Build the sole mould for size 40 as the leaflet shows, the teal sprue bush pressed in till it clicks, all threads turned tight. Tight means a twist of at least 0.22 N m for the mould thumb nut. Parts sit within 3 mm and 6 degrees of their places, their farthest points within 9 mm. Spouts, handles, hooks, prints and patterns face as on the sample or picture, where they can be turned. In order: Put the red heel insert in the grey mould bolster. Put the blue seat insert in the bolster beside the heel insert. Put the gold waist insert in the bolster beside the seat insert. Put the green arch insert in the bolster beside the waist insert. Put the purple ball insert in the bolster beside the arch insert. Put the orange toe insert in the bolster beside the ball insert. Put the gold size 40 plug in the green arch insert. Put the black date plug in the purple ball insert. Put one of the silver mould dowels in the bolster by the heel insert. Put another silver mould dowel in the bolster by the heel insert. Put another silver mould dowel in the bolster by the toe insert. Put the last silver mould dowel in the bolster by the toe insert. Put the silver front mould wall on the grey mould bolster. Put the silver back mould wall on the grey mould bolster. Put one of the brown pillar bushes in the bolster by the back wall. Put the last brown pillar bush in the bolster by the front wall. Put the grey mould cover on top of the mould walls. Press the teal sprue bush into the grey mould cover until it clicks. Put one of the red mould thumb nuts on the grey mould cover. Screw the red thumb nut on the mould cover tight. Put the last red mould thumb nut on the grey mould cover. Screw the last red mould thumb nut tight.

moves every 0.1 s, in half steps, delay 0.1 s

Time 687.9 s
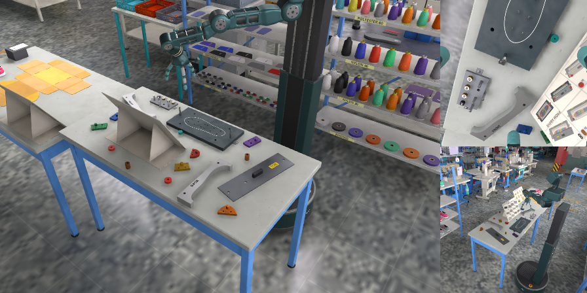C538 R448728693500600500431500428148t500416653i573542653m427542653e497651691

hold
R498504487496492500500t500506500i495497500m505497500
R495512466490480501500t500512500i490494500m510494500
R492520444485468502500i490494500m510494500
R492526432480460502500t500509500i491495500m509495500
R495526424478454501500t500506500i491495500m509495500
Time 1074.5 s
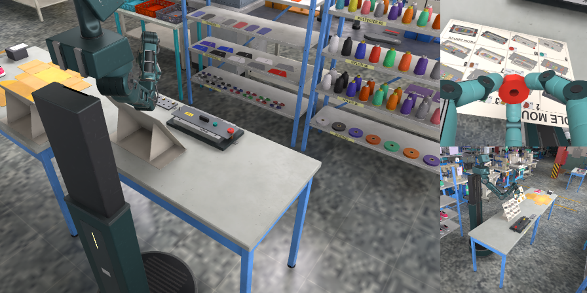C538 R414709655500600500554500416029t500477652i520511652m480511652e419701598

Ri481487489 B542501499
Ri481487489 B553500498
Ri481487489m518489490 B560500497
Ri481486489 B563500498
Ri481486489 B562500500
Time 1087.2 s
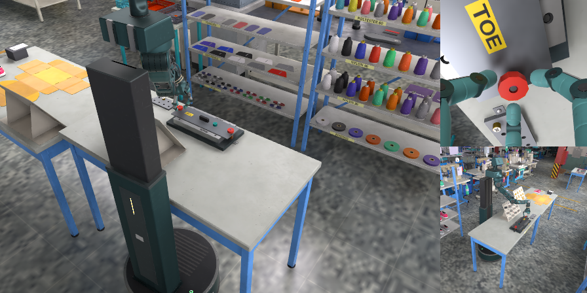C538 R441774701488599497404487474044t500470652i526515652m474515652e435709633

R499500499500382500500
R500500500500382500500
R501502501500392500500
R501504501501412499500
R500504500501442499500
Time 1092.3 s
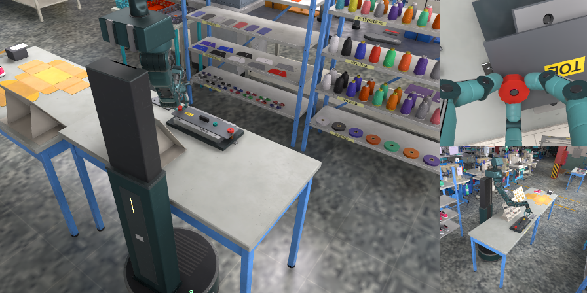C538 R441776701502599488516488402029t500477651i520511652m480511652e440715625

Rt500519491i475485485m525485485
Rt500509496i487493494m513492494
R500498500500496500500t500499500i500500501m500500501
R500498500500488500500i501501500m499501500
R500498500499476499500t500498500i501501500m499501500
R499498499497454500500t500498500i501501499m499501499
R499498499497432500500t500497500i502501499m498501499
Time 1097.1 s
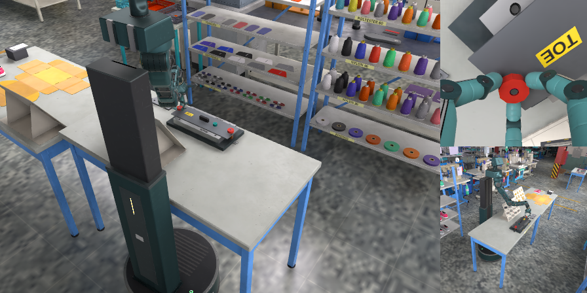C538 R441776701496599488468488406030t500477652i521512652m480511652e438715626

R501500499500588500500
R501500499500604500500
R500500497500610500500
R500500497500612500500t500518492i479488488m523486487
R499500499500612500500t500520490i476486486m526485484
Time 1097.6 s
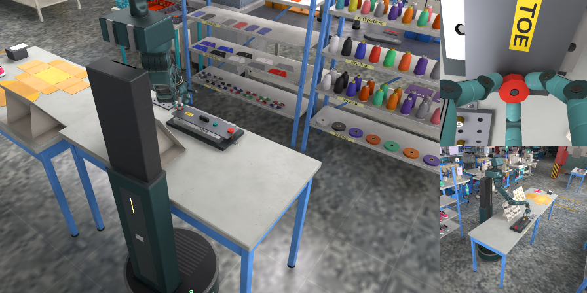C538 R441776701488599496408488463029t500477652i520512652m480511652e435710632

R499500499500612500500t500523489i474485484m528483482
R499498499500610500500t500523488i473484483m529483481
R499498499499610501500
R497500500499612501500
R497498500500612500500
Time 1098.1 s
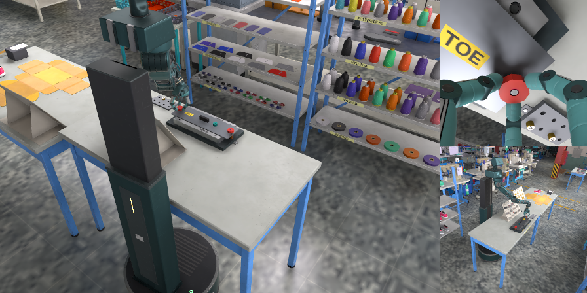C538 R441776701490599507420488559029t500478652i520512652m480511652e436697645

R497498500503612503500
R497498500506612503500
R497498500504612501500
R497498503501612501500
R497498503497612503500
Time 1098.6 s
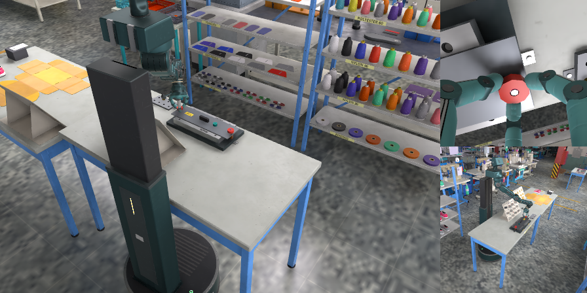C538 R441776701502599514508486599029t500478652i520512652m480511652e441693648

R499498504497610503500
R499500504499612501500
R499498504501612501500
R500498503503612500500
R500500503501610501500
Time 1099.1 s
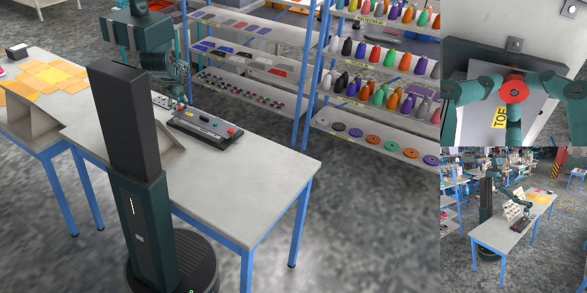C538 R440776701511599505588488545029t500478652i520512652m480511652e444702641

R500500503501612501500
R500500503501612499500
R501498501501612499500
R501500501500610500500
R501500501500610500500m528482481
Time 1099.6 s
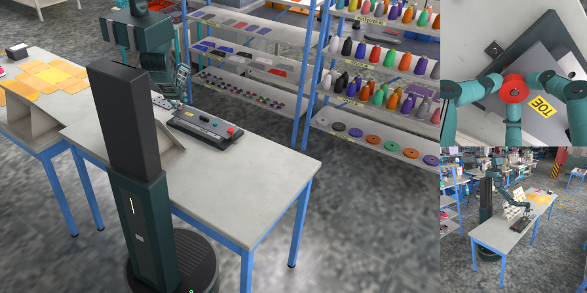C538 R440776701511599493585487449029t500478652i520512652m480511652e443712629

R501498501501608499500m529482481
R501498501501596499500m528482481
R501498501501576499500m528482481
R501498501500544500500t500522489m528482481
R500498500500516500500m528482481
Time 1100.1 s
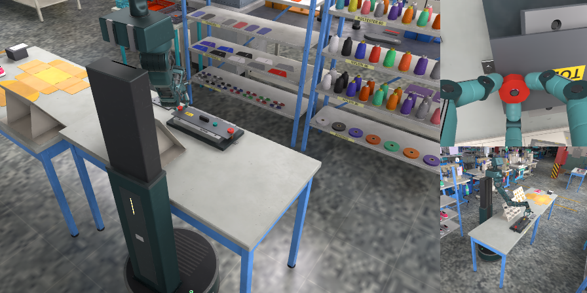C538 R441776701503599488520488403029t500478652i520512652m480511652e441715625

Rm528482481
R500498500500500500500m528482481
Rm528482481
Rt500517492i479488488m522486487
R500498500500498500500t500506498i492496497m508495497
R500498500500496500500t500499500i501500500m499500500
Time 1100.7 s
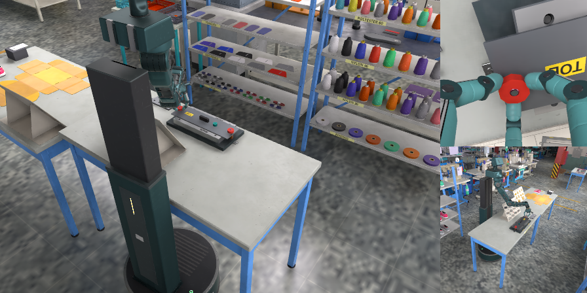C538 R441776701502599488517488402029t500478652i520512652m480511652e441715625

R500498500500484500500t500499500
R500498500499470499500t500498500i501501500m499501500
R499498499499446499500t500498499i501501499m499501499
R499496499500424500500t500496499i504502499m496503499
R500496497499404501500t500495500i504503500m495503499
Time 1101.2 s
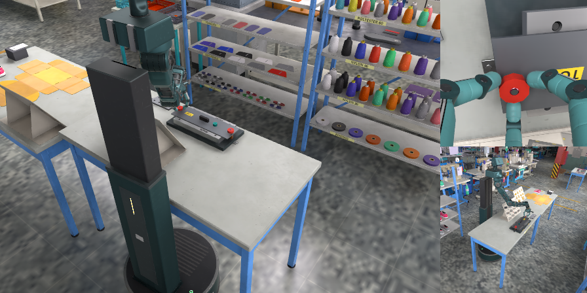C538 R440776701506599489545487412035t500474652i523513652m478513653e442714626

R501498499499390501500i503502501m496502500
R500498500500382500500t500498501
R500500500500380500500
R499500499500380500500
R500500500499382501500
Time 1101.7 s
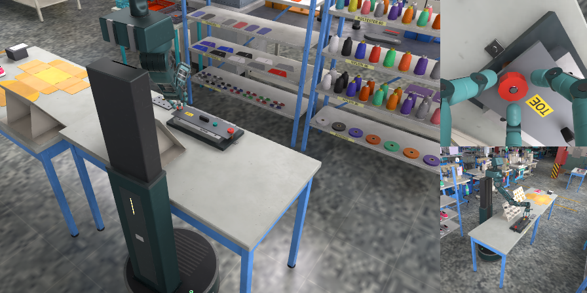C538 R441775701513599499599487492045t500470652i527515653m473515652e445706636

R500498500499380501500
R501498499500380500500
R500500497500382500500
R501500499501382499500
R500498500501382499500
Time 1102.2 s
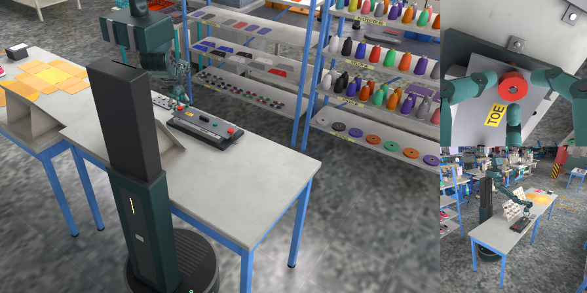C538 R441775701507599511554487583044t500470652i527515653m473515652e442693648

R500498500501382499500
R500498500499382499500
R501500499496380499500
R500500503497380500500
R500500500499382499500
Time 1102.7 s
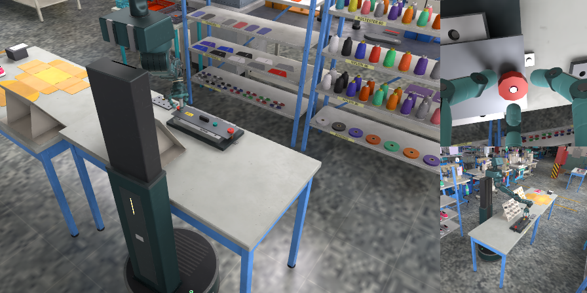C538 R441775701494599511451487586044t500470653i526515653m473515652e437694647

R500500500501382499500
R500500500500382500500
R500500500500382500500
R500500500501380499500
R500502500501380499500
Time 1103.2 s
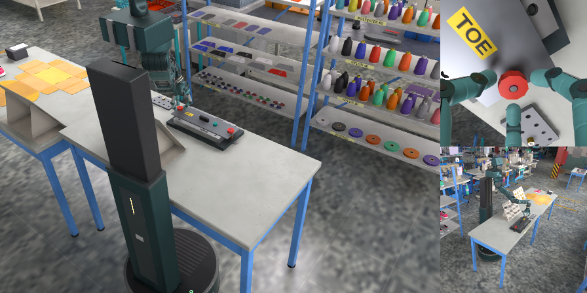C538 R441775701487599500401487498044t500470653i526515653m473515652e435708634

R500500500500382500500
R500500500500382500500
R500500500500384500500
R500504500501400499500
R501504501501424499500
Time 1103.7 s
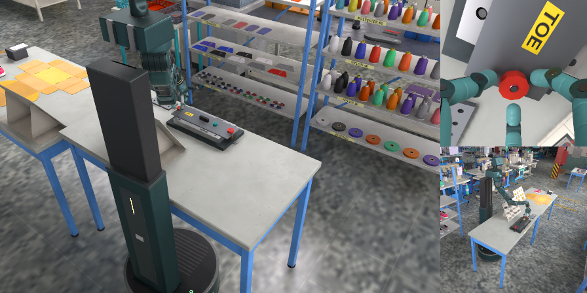C538 R441775701494599489454487412044t500470652i526515653m473515652e438715626

R501504499500456500500
hold
hold
hold
R500502500t500505500i495497500m504498500
hold
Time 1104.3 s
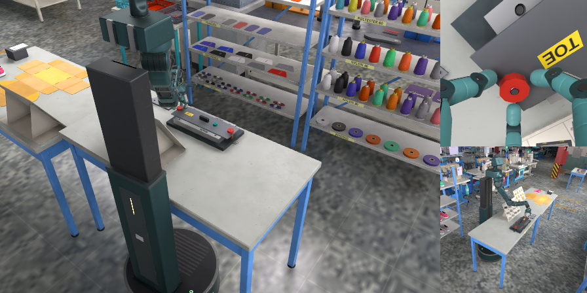C538 R441776701497599488479488403044t500470653i526515653m473515652e439715625

R500502500t500505500i495497500m504498500
R500500500500502500500t500505500i495497500m504498500
Rt500505500i499500500m504498500
R499500499500504500500t500501500m504498500
R499500499500508500500t500508496i488493494m510494495
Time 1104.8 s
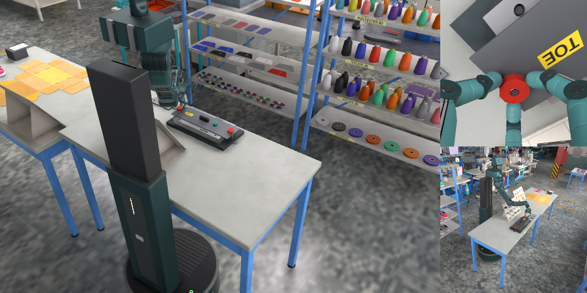C538 R441776701497599488478488403033t500476653i522513653m478513653e439715625

R500502500500518500500t500515492i478487488m518490490
R501500499500542500500t500518492i477486488m520489489
R501500499500566500500
R501500499500588500500t500517492i478487488m520489489
R500498497500604500500t500516493i479488489m519489490
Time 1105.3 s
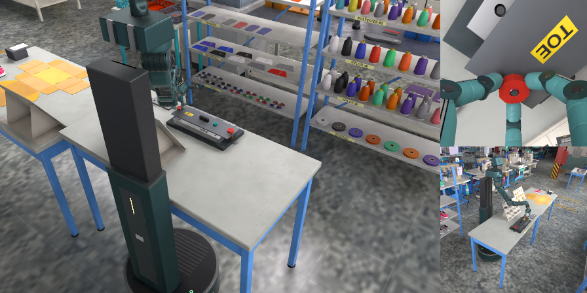C538 R441776701493599490444488418030t500477652i520512652m480512652e437714627

R499500499500610500500t500517492i478487488m520489489
R499500499500612500500t500520491i475485486m523487487
R499498499500612500500t500522489i473484483m525486484
R499500499500612500500i471483482m527485484
R497500500499612501500i472483482m527485483
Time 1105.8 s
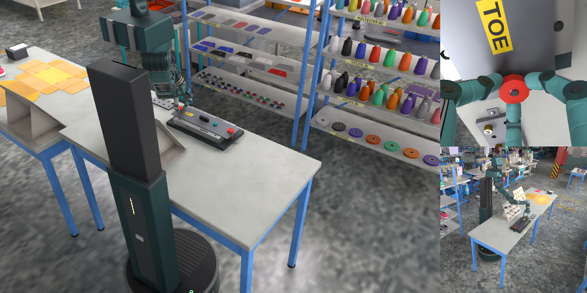C538 R441776701488599501401488503029t500478652i520512652m480512651e435706637

R497498500499610501500t500522489
R497498500500612503500
R497498500501612501500
R497498500503612503500t500520490i474485484m524486486
R497498500504612504500t500523489i472483482m526485484
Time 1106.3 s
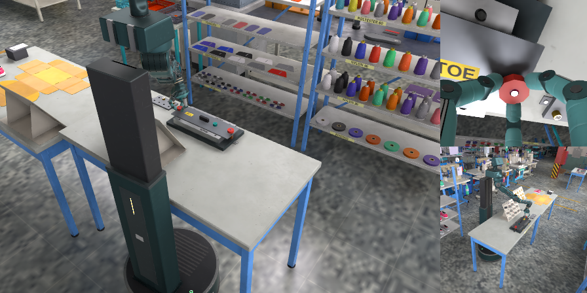C538 R441776701494599511450487586029t500478652i520511652m480512651e437693648

R499498501503612503500i472483482
R497498503501612501500i472483482
R497498503499612501500i472483482
R499498504497612503500
R499500504499612501500
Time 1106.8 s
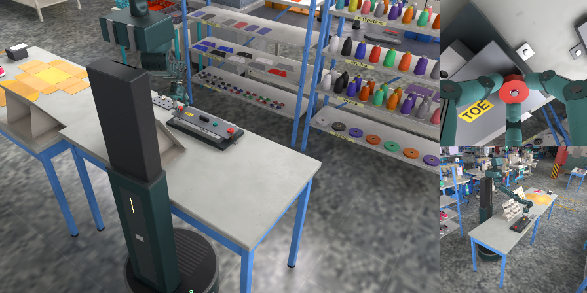C538 R440777701507599512547487587029t500478652i520511652m480512652e443693648

R500500503500610500500
R500498503501610501500t500520490i475484485m524486486
R500500503501612501500t500522488i472483482m527485483
R500500503501612499500i472483482
R501500501501612499500t500520490i475484484m524486485
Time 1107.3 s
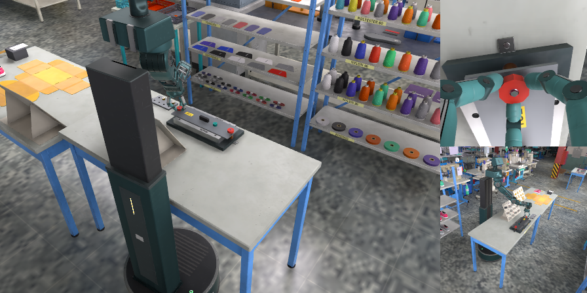C538 R440777701512599500599488507029t500478652i520511652m480512652e445706636

R501500501501610499500t500522489i472483482m527485483
R501498501500612500500i472483482
R501498501500612500500i472483482
R503500500501608499500i472483482
R503498500501594499500
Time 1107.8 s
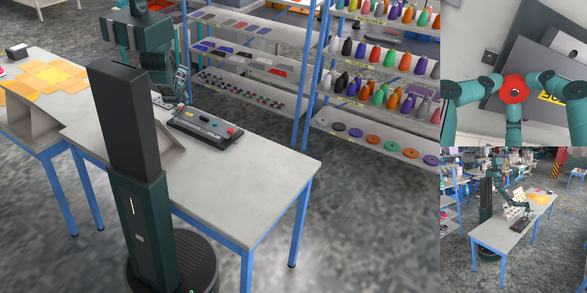C538 R441777701507599489558487420029t500478652i520511652m480512652e442714627

R500498500503576500500
R500498500500546500500t500520491i475484485m524486486
R500498500t500515493i480487489m519489490
R500498500500502500500i480487489
Ri480487489
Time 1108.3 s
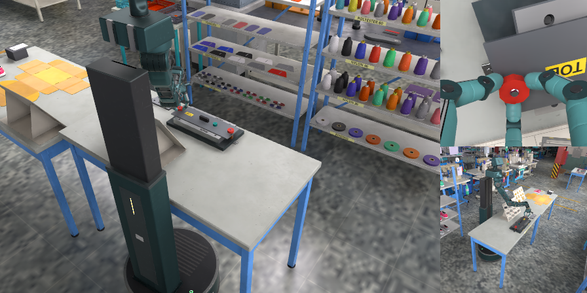C538 R441777701502599488517488402029t500478652i520512652m480512652e440715625

Ri480487489
Ri480487489
Ri480487489
Ri480487489
Ri480487489
Ri480487489
Ri480487489
Ri480487489
Ri480487489
Rt500508497i490493495m510494495
R500498500500498500500t500499500i499500500m501500500
R500498500500490500500i501500500m499500500
R500498500500478500500t500499500i501501500m499501500
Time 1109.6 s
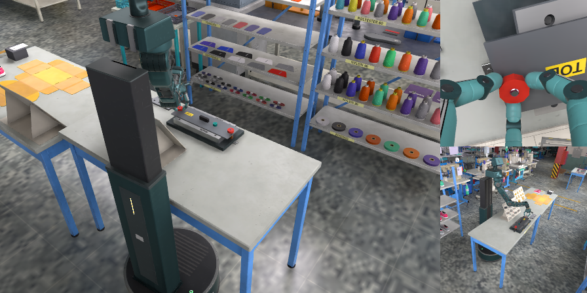C538 R441776701503599488520488403033t500476652i522513653m478512652e441715625

R500496500500458500500t500499500i501501500m499501500
R499496499499436499500t500498500i502501500m498501500
R500496497499414499500t500495500i504502500m496502500
R500496497499396501500
R501498499499384501500m498501500
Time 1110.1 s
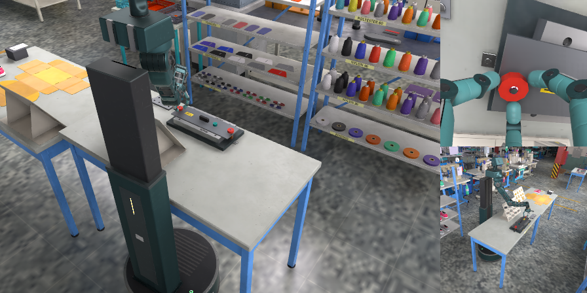C538 R441776701510599492574487434042t500471652i525515653m475515652e443713628

R500498500500380500500
R500500500500380500500
R500500500499382501500
R500500500499382501500
R500498500500382500500
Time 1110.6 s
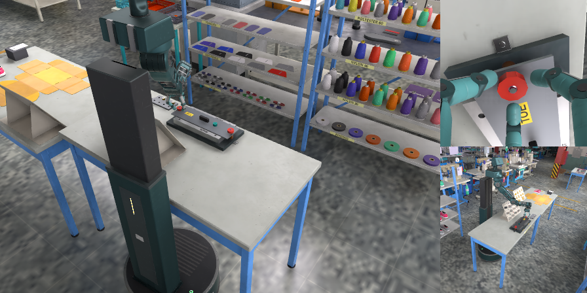C538 R441776701512599504593487534044t500470652i526515653m474515652e445702640

R500498500500382500500
R501498499500382500500
R500500497501380499500
R499500499501380499500
R500500500500382500500
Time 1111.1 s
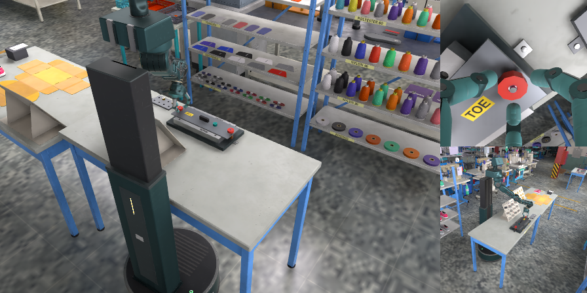C538 R441776701502599514513486598044t500470652i526515653m474515652e441692649

R501498501497382500500
R501500499496380499500
R500500500499382499500
R500500500500382500500
R500500500501380499500
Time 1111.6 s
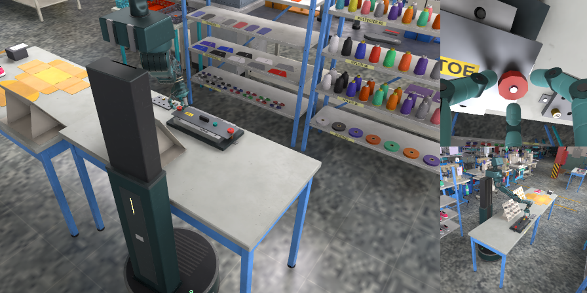C538 R441775701489599507420487558044t500470652i526515653m474515652e436699644

R500500500501382499500
R500500500500382500500
R500500500500382500500
R500502500500380500500
R500500500501382499500
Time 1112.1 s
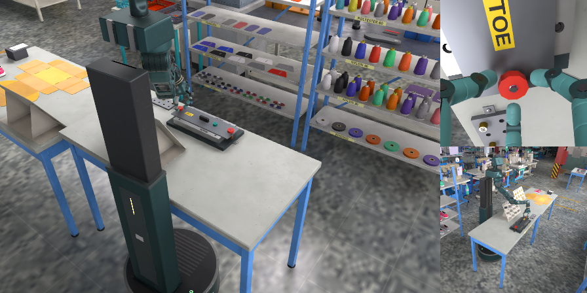C538 R441775701488599494411487457044t500470652i526515653m474515652e436711631

R500500500501380499500
R500502500500392500500
R501504501500410500500
R501504501501440499500
R500502500501472499500
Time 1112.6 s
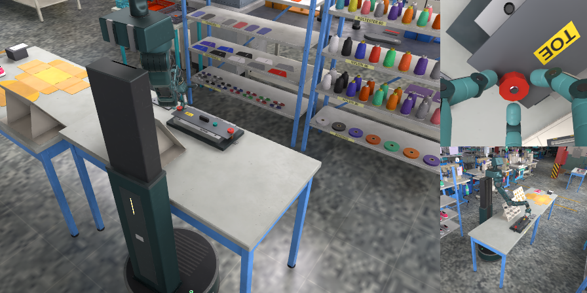C538 R441776701498599488476488404044t500470652i526515653m474515652e439715625

R500500500501492501500
hold
hold
hold
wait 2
R500502497
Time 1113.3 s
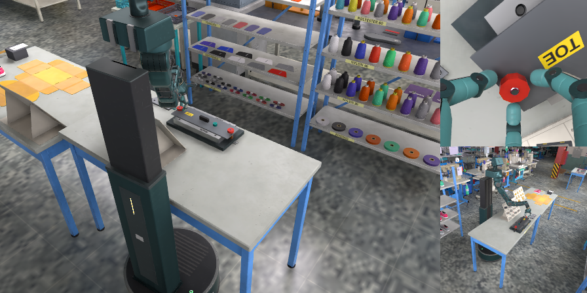C538 R441776701497599489479488403044t500470652i526515653m474515652e439715625

hold
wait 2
R500502500t500505500i495497499m504498500
hold
R500502500499502499500i495497500m504498500
Rt500505500i496498500m504498500
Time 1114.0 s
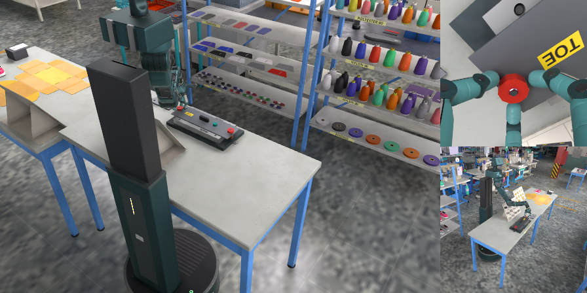C538 R441777701497599489479488403036t500474652i523513652m477513652e439715625

R500500500500502500500t500499500i496498500m504498500
R500500500500502500500t500501499i498499499m501499499
R500500500500508500500t500509496i487493494m512493494
R500500500500520500500t500519491i478487487m522487487
R500500500500542500500t500524488i471483481m528483482
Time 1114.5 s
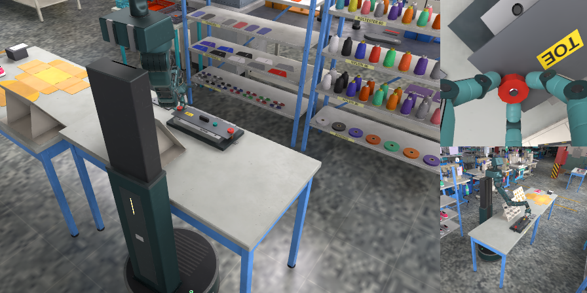C538 R441777701497599488474488404032t500476652i520512652m479512652e438715625

R500498500500566500500t500523489i472484482
R501498499500590500500i473484483m527484483
R501498499500604500500
R501498499500612500500
R500498500500612500500
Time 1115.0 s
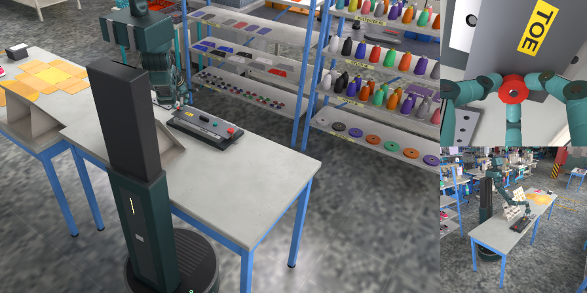C538 R441777701490599493417488446029t500477651i519511652m480512651e436711630

R500498500500612500500
R499498499500612500500
R499498499500612500500
R499498499500612500500
R499498499501612501500
